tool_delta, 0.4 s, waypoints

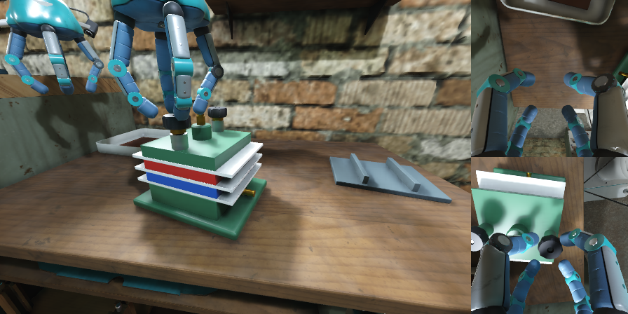R -68 22 211, 0 100 0, -88 0 -47, 38, tips 0 -26 123, 26 0 123, 0 26 123, -26 0 123. L -296 3 340, 0 100 -1, 78 1 63, 49, tips 0 31 123, 31 0 123, 0 -31 123, -32 0 123. Base. Head 10 22. Camera 173, 0 38 93, 100 0 0

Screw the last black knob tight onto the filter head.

R501500500500500389501i500500500m500499500r501500500 L500500500500500500499t500500500i500500500m500501500r500500500
